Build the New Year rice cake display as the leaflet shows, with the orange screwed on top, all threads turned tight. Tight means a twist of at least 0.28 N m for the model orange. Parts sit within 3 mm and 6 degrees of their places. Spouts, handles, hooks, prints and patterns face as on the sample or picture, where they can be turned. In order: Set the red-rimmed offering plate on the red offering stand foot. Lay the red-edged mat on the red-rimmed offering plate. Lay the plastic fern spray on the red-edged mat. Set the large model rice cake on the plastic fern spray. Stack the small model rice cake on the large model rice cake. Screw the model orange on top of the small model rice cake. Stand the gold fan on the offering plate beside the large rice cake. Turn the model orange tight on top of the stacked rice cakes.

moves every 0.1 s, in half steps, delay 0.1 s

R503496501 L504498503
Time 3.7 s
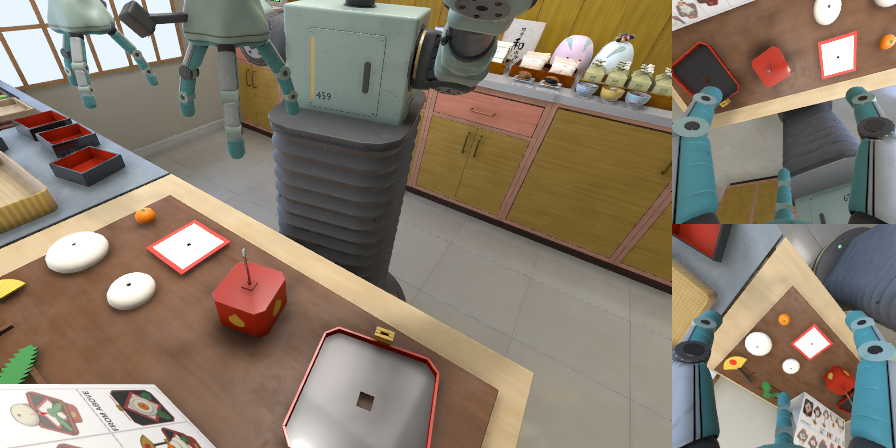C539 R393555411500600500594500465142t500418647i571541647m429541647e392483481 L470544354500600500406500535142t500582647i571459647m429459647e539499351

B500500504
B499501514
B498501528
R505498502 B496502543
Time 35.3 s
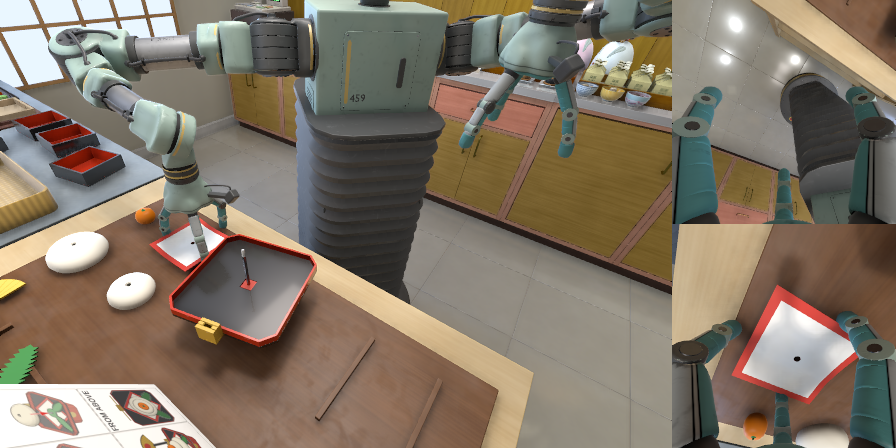C539 R431624384500600500442500419123t500439648i566534648m435534648e379547427 L569552371500600500408500460142t500582647i571459647m429459647e631508401

Rt500504500m522499503
hold
Rm522500503
hold
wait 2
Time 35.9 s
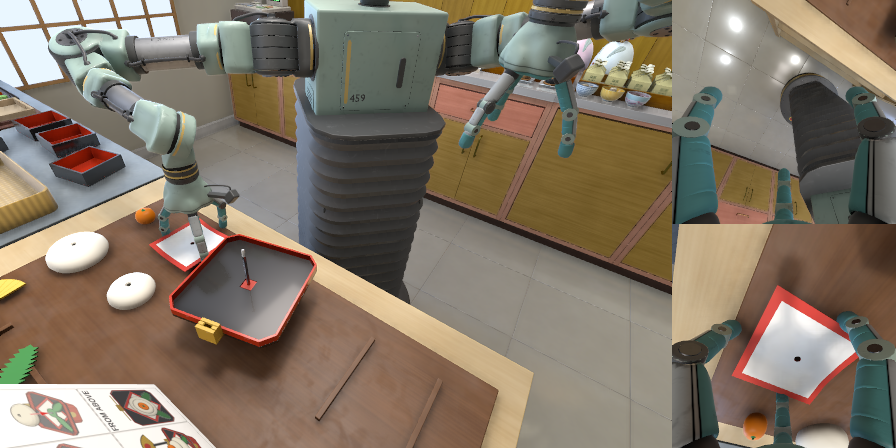C539 R431624384500600500442500419124t500438648i566534648m435535648e379547427 L569552371500600500408500460142t500582647i571459647m429459647e631508401

hold
R501498502
hold
Rt500504500i478499503
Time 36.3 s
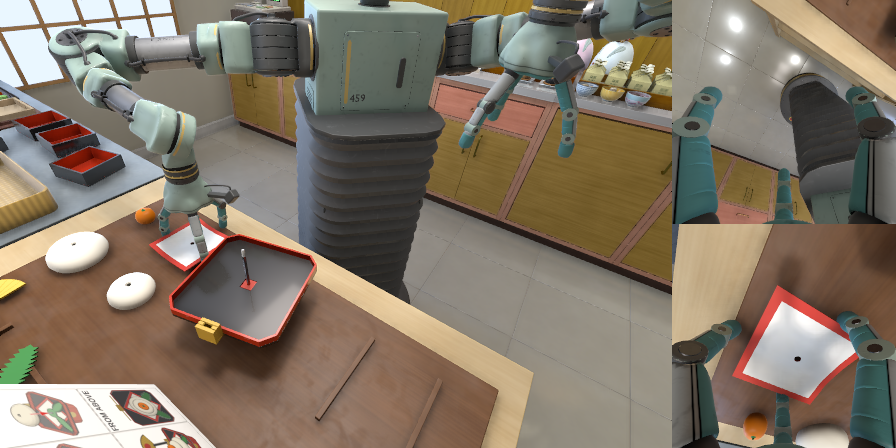C539 R431624384500600500442500419124t500438648i566534648m435535648e379547427 L569552371500600500408500460142t500582647i571459647m429459647e631508401

hold
R500498500t500502500i488497503m512497503
R499498498504500498500t500501500i498499501m502500501
R498498496505500497500t500499500i501500500m499501500
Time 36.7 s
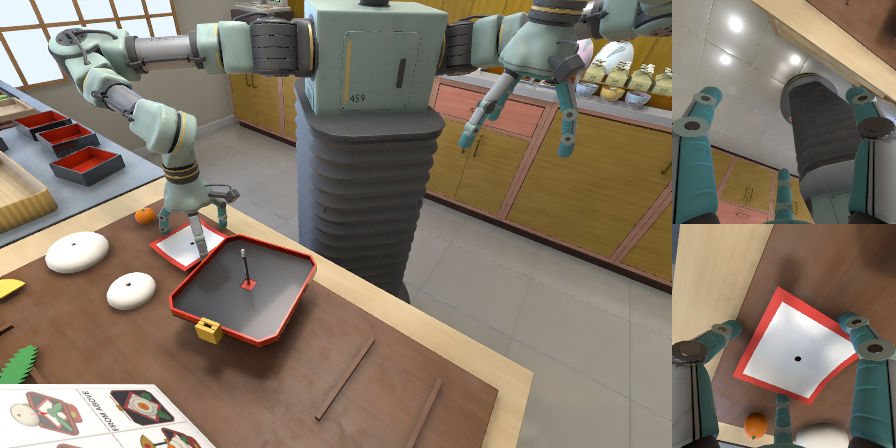C539 R431624384500600499442499418124t500439648i566535648m435535648e379547427 L569552371500600500408500460142t500582647i571459647m429459647e631508401

Rt500497500i502502500m498502500
R501496502t500495500i502502500m498502500
R504496507t500490500i505504498m495504498
R506496512t500485500i507507496m493506496
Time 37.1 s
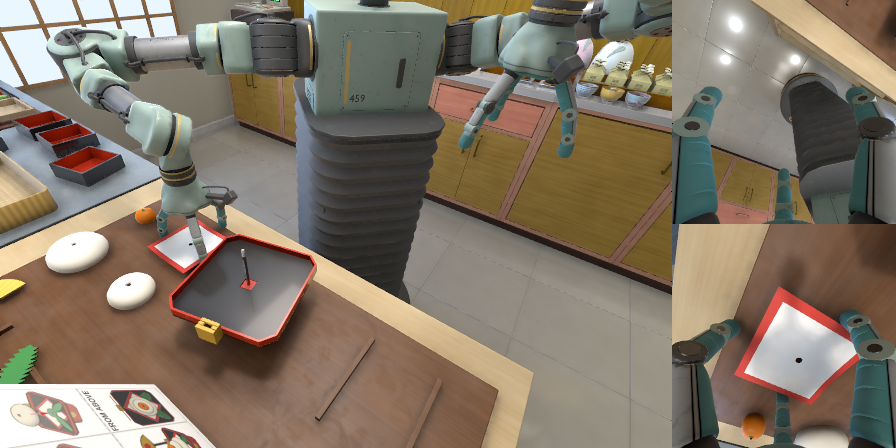C539 R431624383501600502442502419130t500436648i569536648m432537648e379547426 L569552371500600500408500460142t500582647i571459647m429459647e631508401

R510496515502500499500t500486499i505506497m495504497
R511496517t500491499i500503500m499502500
R510494515t500496499i497499502m503499502
R508494511502500499500i497499502m503499502
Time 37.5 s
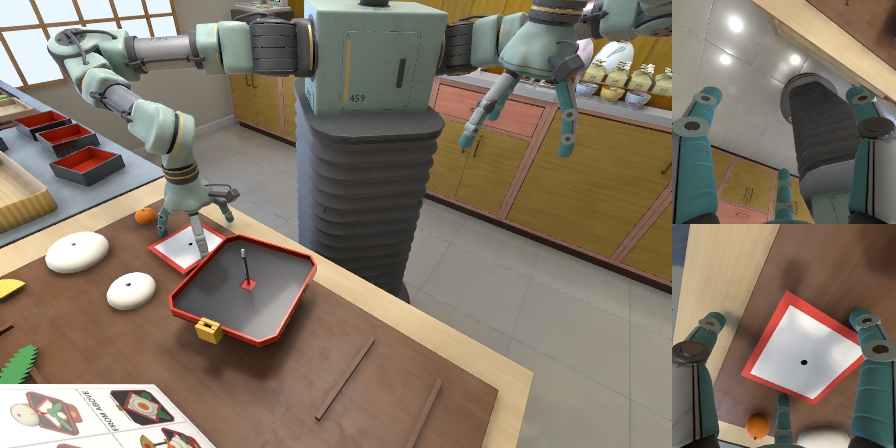C539 R432624385501600502442503419142t500420647i574542645m426542645e379547427 L569552371500600500408500460142t500582647i571459647m429459647e631508401

Rt500499500
hold
R502498504
hold
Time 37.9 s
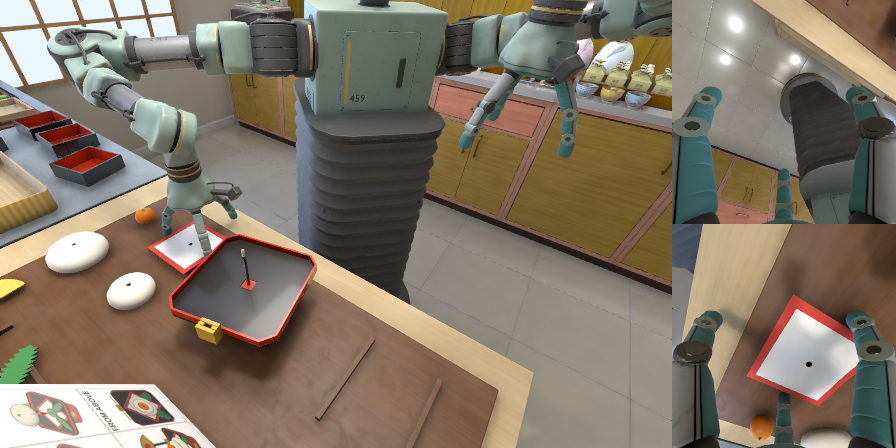C539 R433623386502600503442504419142t500418647i571541647m429541647e379547427 L569552371500600500408500460142t500582647i571459647m429459647e631508401

hold
R504498503t500505500i495497500m505498500
R505498504
hold
Rt500503500i501501500m499501500
hold
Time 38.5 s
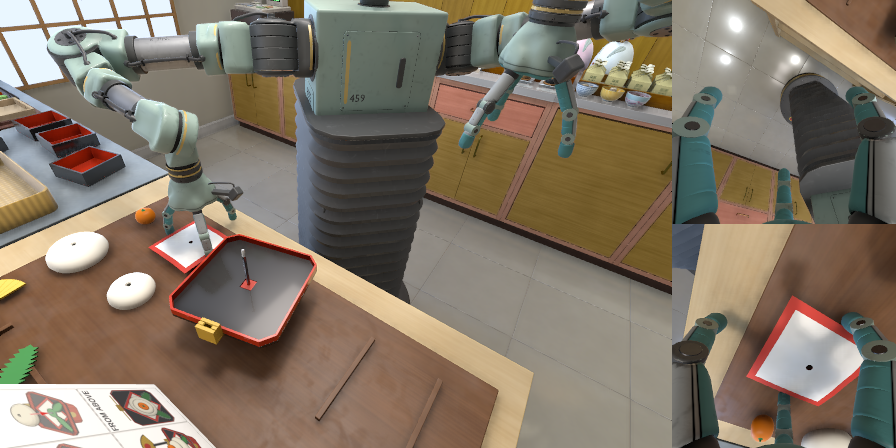C539 R433624386502600503442504419139t500423647i567538647m433539647e379547427 L569552371500600500408500460142t500582647i571459647m429459647e631508401

Rt500502501i494497502m506497502
Rt500506502i486492503m514492503
Rt500500499i500501500m499500500
Rt500504500i496498501m504498501
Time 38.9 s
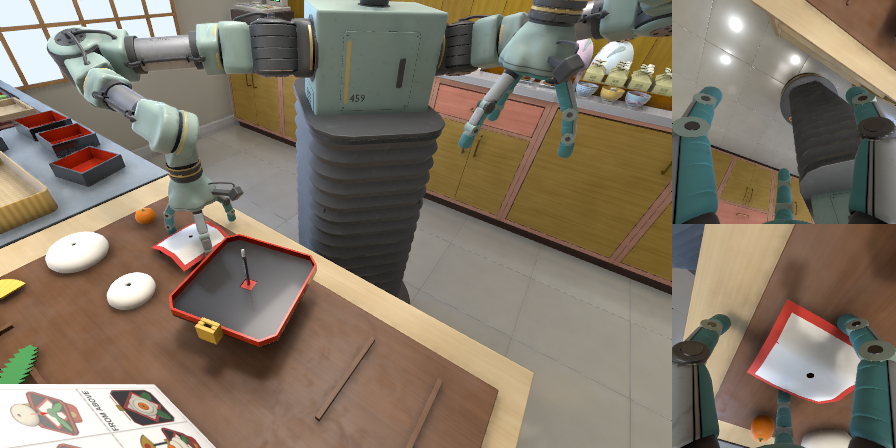C539 R433624386502600503442504419127t500428648i562535648m439535649e379547427 L569552371500600500408500460142t500582647i571459647m429459647e631508401

Rt500508501i490495502m509495502
Rt500513502i482490503m518490503
hold
R502500504t500491498i508504497m493504497
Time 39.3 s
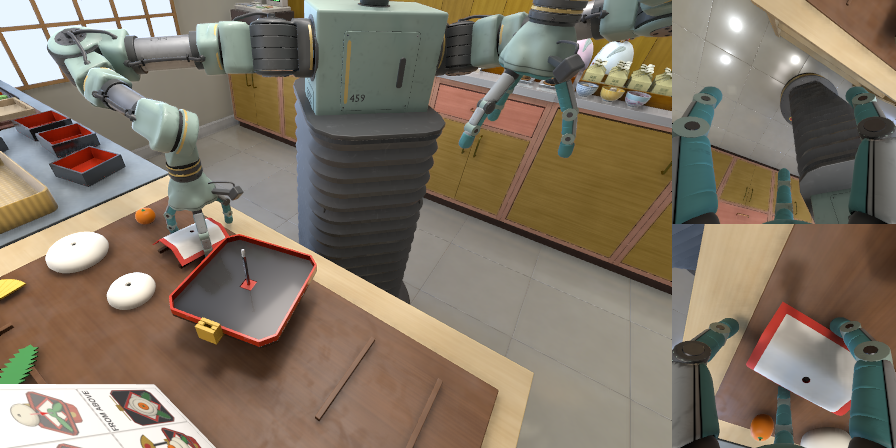C539 R433623386502600503442503418111t500437649i555532650m445532650e379547427 L569552371500600500408500460142t500582647i571459647m429459647e631508401

Rt500487497i514508495m487508495
Ri516509494m484509494
Ri507504497m494504497
Rt500498500i500500499m499500500
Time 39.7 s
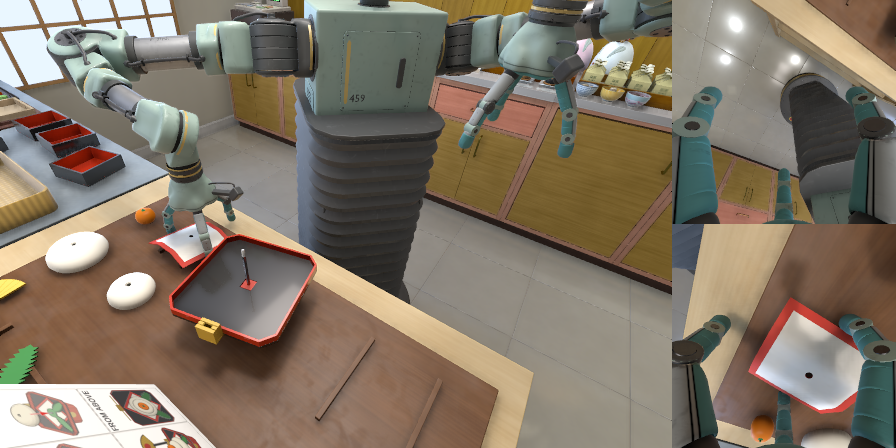C539 R433624386502600503442504419135t500426647i566538646m434538646e379547426 L569552371500600500408500460142t500582647i571459647m429459647e631508401

Ri497498501m502499501
Rt500501500
Rt500501500
Ri499500501
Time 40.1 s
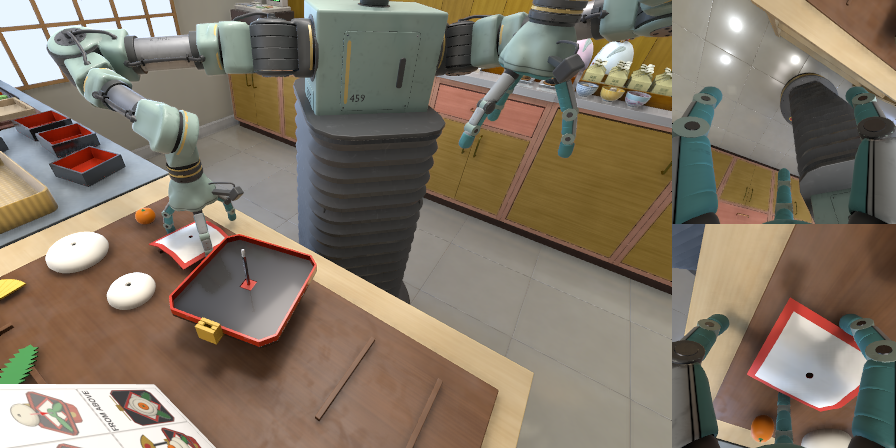C539 R433624386502600503442504419134t500426647i565537646m435538646e379547426 L569552371500600500408500460142t500582647i571459647m429459647e631508401

Ri498499501m502499501
Rt500508500i490495501m509495501
R500496500497500499500t500511500i489494500m511494500
R500494500t500510500i490494500m510494500
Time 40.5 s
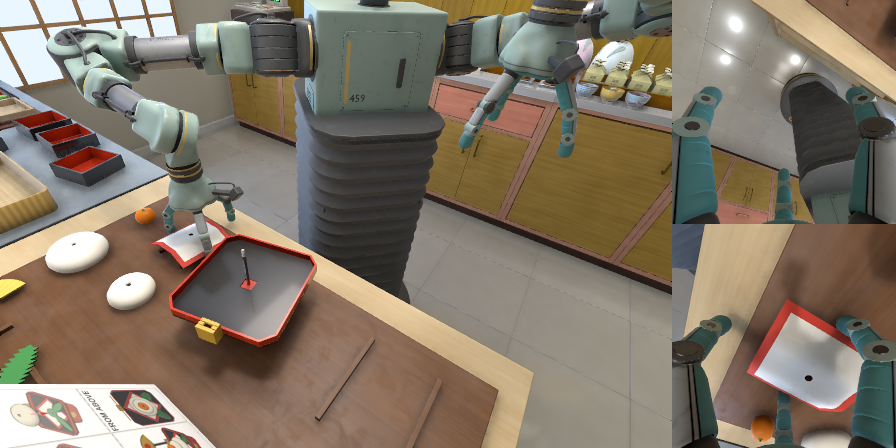C539 R433624386502600503442504419123t500430647i560534647m439535647e379547426 L569552371500600500408500460142t500582647i571459647m429459647e631508401

R500494500496500500500t500506500i490494500m510495500
R500494500496500502500t500504500i490494500m510494500
R498494501496500505500t500505500i490494500m510494500
R497492499496500505500t500507500i491495500m510494500
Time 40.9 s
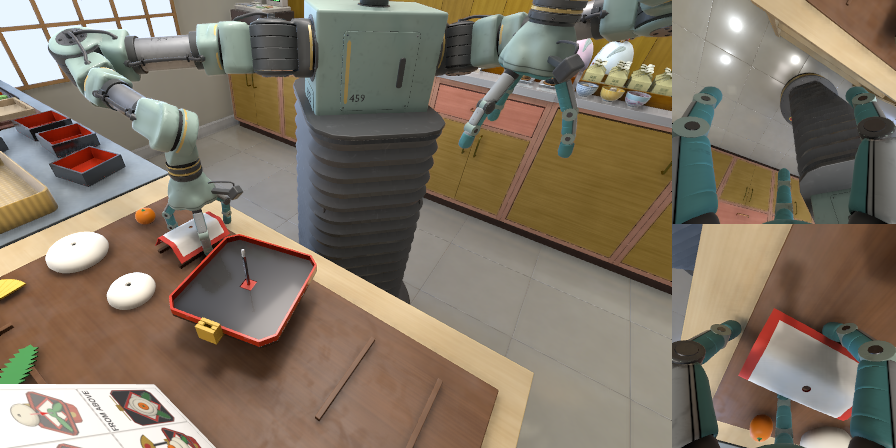C539 R433623386502600501442502418099t500439647i548527647m451528647e379547427 L569552371500600500408500460142t500582647i571459647m429459647e631508401

Rt500508500i496498500m500501500
R499492498495500503500t500508500i497499500m498502500
Rt500503500i499500500m501500500
R500494500495500503500t500498500i494497500m508496500
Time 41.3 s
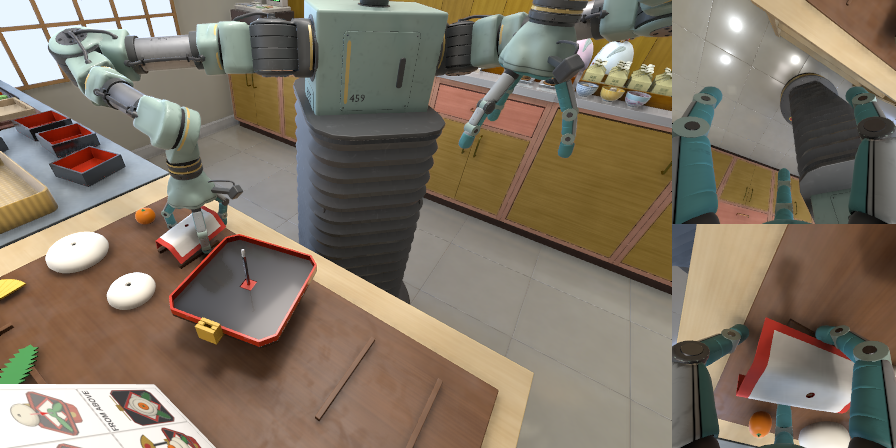C539 R433622385500600499442499418087t500449647i542524647m453527647e378547428 L569552371500600500408500460142t500582647i571459647m429459647e631508401

R500494500495500503500t500502499i488493498m515492498
R499494498496500505500t500509499i482490496m519489497
R499494498495500503500
R499496498496500505500t500502500i509505501m495503501
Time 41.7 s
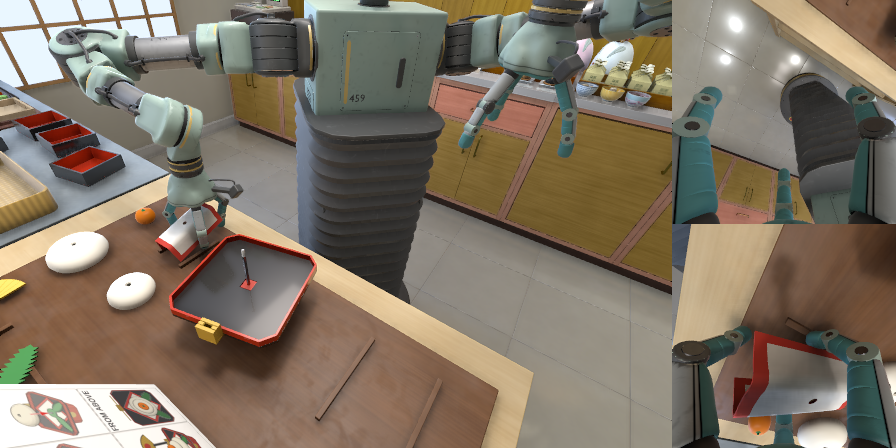C539 R432622385498600496442496419062t500453646i529517644m468518645e378547428 L569552371500600500408500460142t500582647i571459647m429459647e631508401

Ri514508503
R498498501496500502500
hold
R500498500m498501500
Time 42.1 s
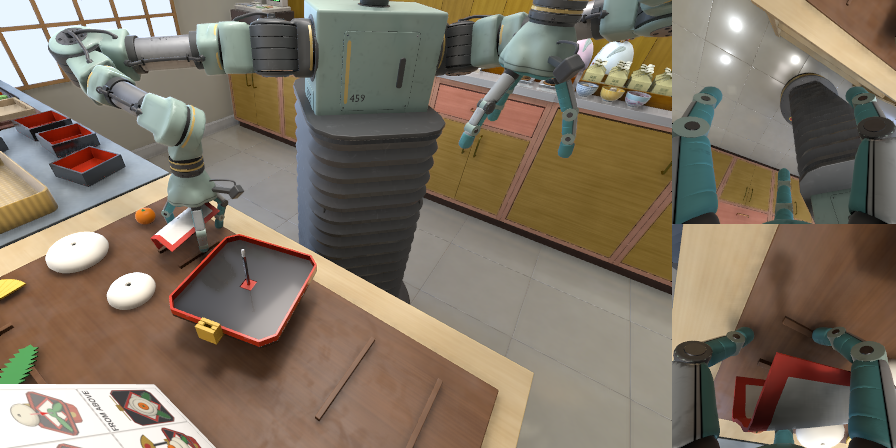C539 R432622384497600494442494419076t500453646i540523647m461523647e378547428 L569552371500600500408500460142t500582647i571459647m429459647e631508401

hold
hold
R501496502
hold
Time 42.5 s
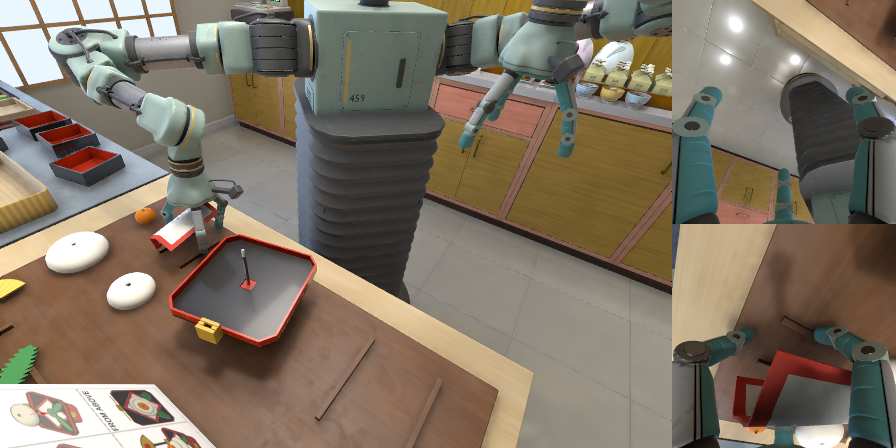C539 R432622384497600494442493419078t500453646i541523647m459523647e378547428 L569552371500600500408500460142t500582647i571459647m429459647e631508401

hold
hold
R502498504503500501500t500495500i504503500m496503500
R503498505t500486500i512507500m488507500
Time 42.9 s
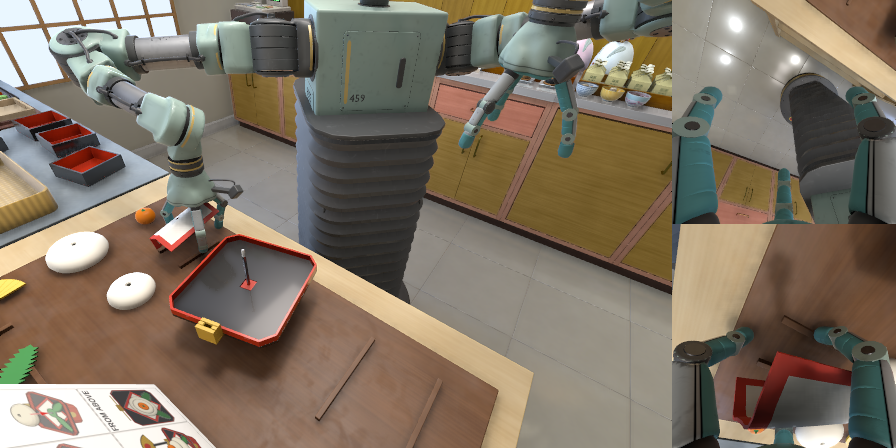C539 R432622384497600494442493419078t500453646i541523647m459523647e378547428 L569552371500600500408500460142t500582647i571459647m429459647e631508401

R504496507504500500500t500479500i518511500m482511500
R504496507504500498500t500474500i522513500m478513500
R504496507505500497500t500478500i523513498m478513498
R501496506t500484499m485509498
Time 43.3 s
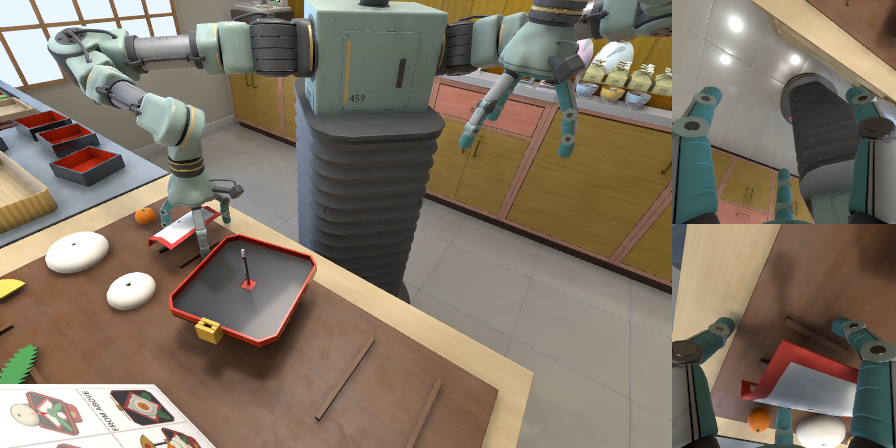C539 R432622385497600496442495418128t500427647i562536647m438536647e379547427 L569552371500600500408500460142t500582647i571459647m429459647e631508401

R501496506505500497500t500493499
Rt500496498
R501498506504500495500t500498499
R503502505
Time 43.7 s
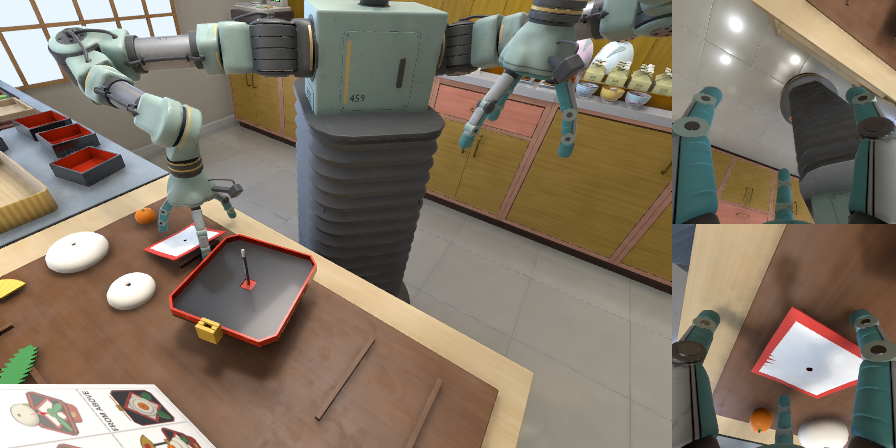C539 R432622385499600499442498418142t500416645i574542645m427543645e378547428 L569552371500600500408500460142t500582647i571459647m429459647e631508401

R501504506504500495500
R502506508
R501504506504500498500
R503504505
